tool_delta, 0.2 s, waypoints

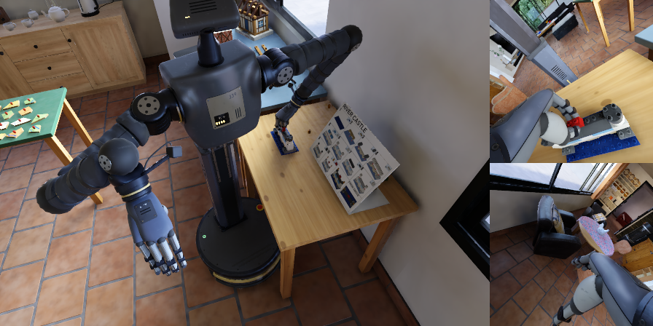R -214 574 305, 0 100 0, 48 0 -87, 96, tips 15 -12 123, 21 106 124, 4 106 125, -13 107 122, -28 104 102. L 113 967 1143, -1 100 2, 92 1 40, 11, tips 14 -31 125, 24 -55 126, 6 -59 125, -10 -43 56, -22 -42 51. Base. Camera 1075, -6 73 68, 100 8 0

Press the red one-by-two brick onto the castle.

R500500500 L500499502500500500489t503484495i498511496m500504498r500500500l501501501
